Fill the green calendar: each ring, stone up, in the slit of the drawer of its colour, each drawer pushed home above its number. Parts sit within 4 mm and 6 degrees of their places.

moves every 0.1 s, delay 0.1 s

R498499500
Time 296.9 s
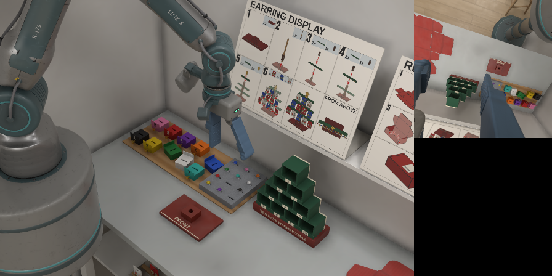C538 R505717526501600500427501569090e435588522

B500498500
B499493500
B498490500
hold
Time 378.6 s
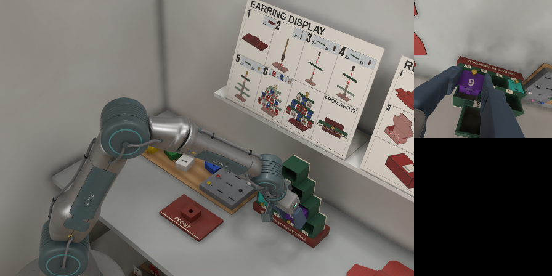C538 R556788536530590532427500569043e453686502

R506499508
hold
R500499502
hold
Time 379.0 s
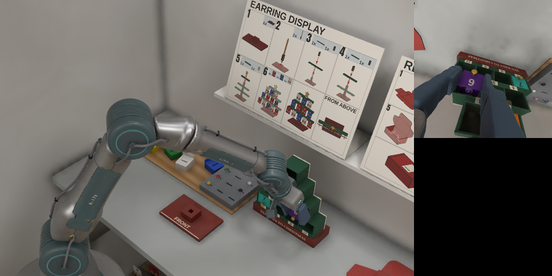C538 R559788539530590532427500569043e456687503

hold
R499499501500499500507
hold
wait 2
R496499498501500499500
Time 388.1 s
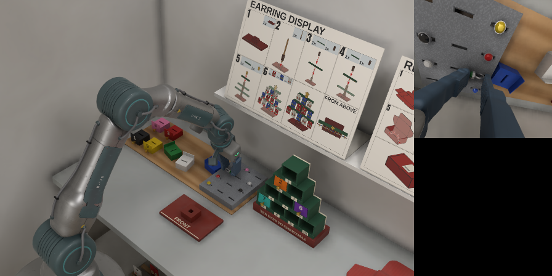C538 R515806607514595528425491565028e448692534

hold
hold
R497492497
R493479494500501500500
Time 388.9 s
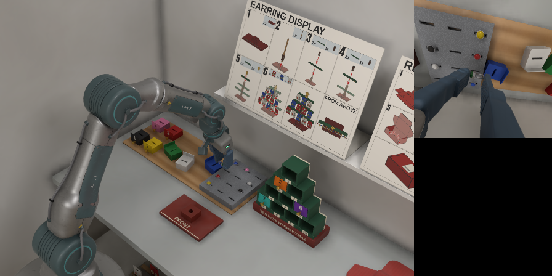C538 R509796606517596523438492578027e442687530

R474498517497535504500
R473500517498536504500
R473499517498536505500
R472500517498535505500
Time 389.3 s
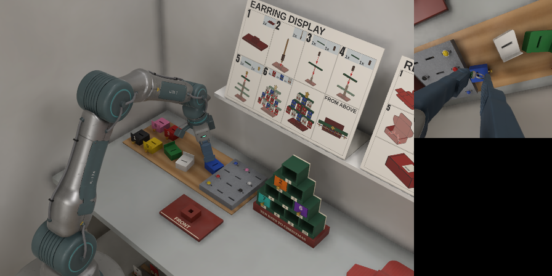C538 R498795613520598509484494598027e437688536

R473500517499535505500
R472500517500535505500
R473499517501535506500
R473500518502535506500
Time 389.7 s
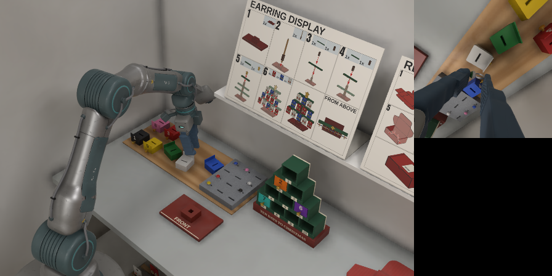C538 R485795621514599498539496592027e435692546

R474500517502534505500
R476501515502531504500
R480504513502526503500
R484509510502521503500
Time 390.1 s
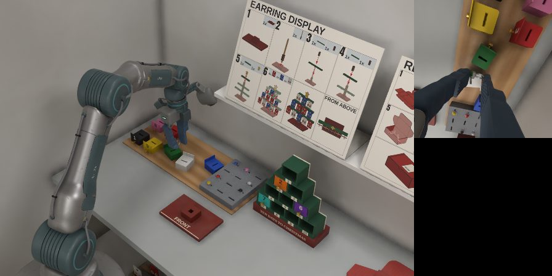C538 R477796627507600497572497570027e434695550

R489512507501514502500
R495511503501507501500
R498507500
hold
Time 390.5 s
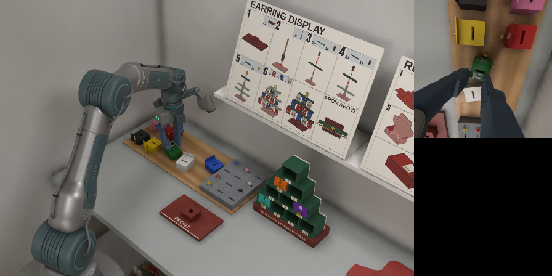C538 R473801630504600497583498556027e434697553

hold
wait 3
R501498498
hold
hold
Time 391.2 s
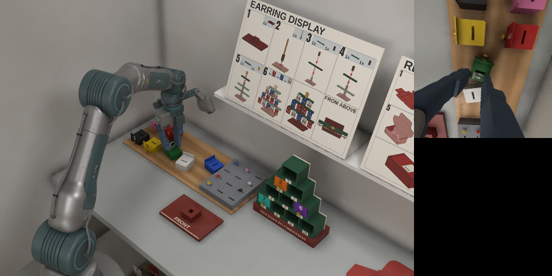C538 R473801630504600497583498556027e434697553

R500499499
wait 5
R500504498502502502500
R500509498503504503500
R501509497503503502500
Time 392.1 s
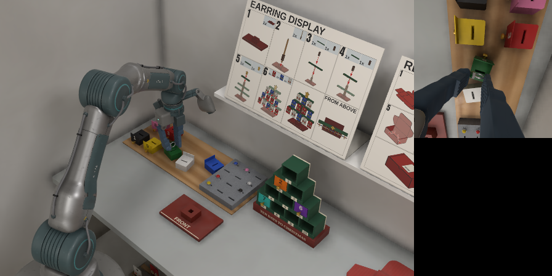C538 R473802630504600498583498556027e434697553

R500506498
R499504499
R499504499
R500503499
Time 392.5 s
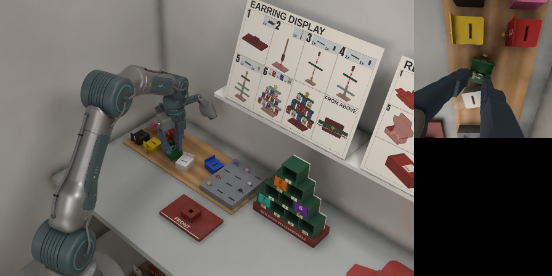C538 R473805629502600501585498553027e435697553

hold
hold
hold
R499499493
R497498488
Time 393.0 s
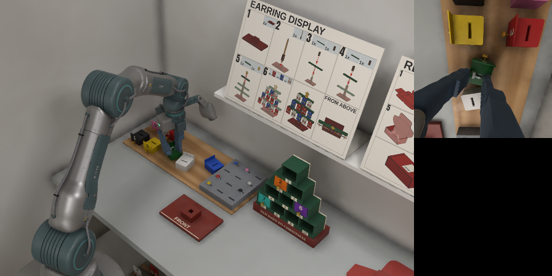C538 R473806629502600500585498553027e435698553

R497498487
R498498491
hold
R500499497
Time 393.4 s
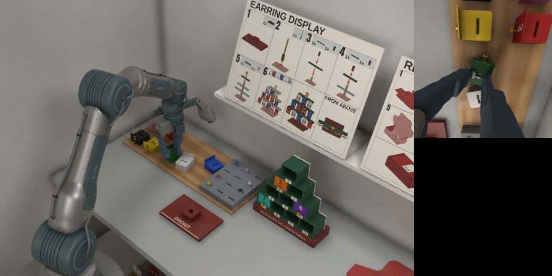C538 R472806626502600501585498553027e434695550

hold
hold
R500498499500500500510
R500498499500500500505
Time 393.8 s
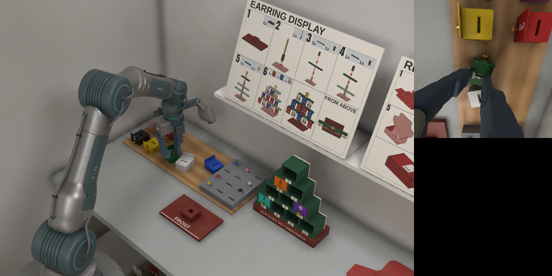C538 R472806625502600500585498553027e434695550

hold
hold
hold
hold
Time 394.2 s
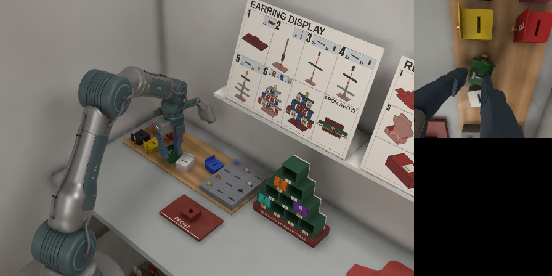C538 R472806625502600500585498553032e434695550

hold
R501494500500500501500
R502490501500500502500
R499487502500500502500
R494488501
R490492497
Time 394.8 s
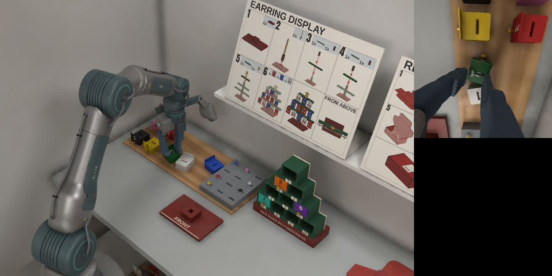C538 R472803626500600500585500553032e435695550

R489498493
R494503495
R500505500
R503506502
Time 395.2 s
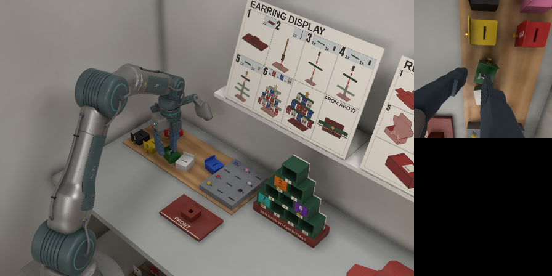C538 R469803625500600500585500553032e433694549

R503506501
R503505500
R502504500
R501496500
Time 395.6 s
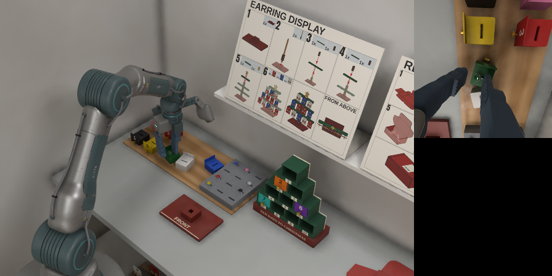C538 R470805626500600500585500553032e434695550

R499488499
R492488494
R487495490
R491502493
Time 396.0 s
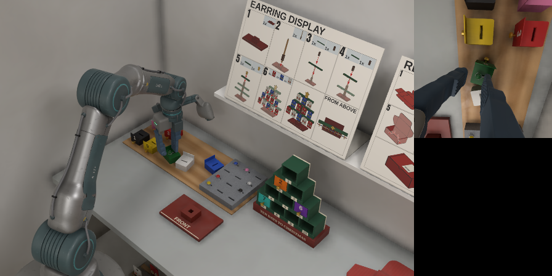C538 R469803625500600500585500553032e433694549

R499505498
R506507502
R507507503
R505506502
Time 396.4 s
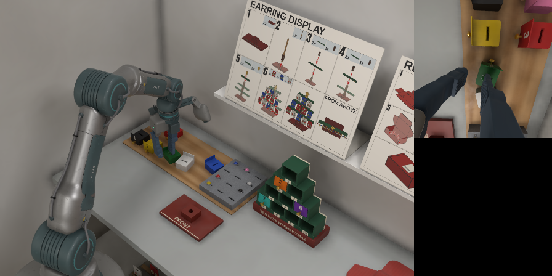C538 R468804624500600500585500553032e432693549

hold
hold
hold
R501500499496499498517
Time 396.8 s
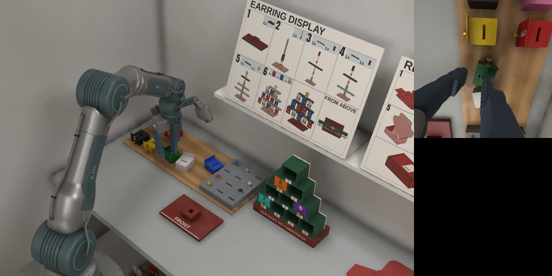C538 R469804625500600500584500553032e433694550

R501495499493499496500
R501491500489500493500
R502487502487500491500
R502488508486500491500
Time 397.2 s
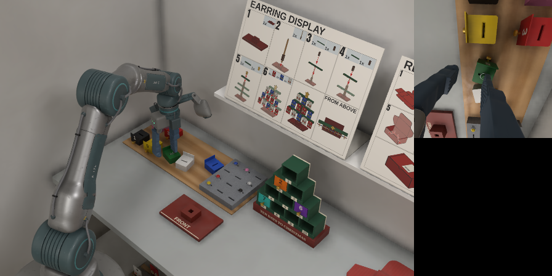C538 R470802625506599489584501554049e432696552

R502493512486500491500
R502497513487500492500
R502498512489500492500
R503498510491500494500
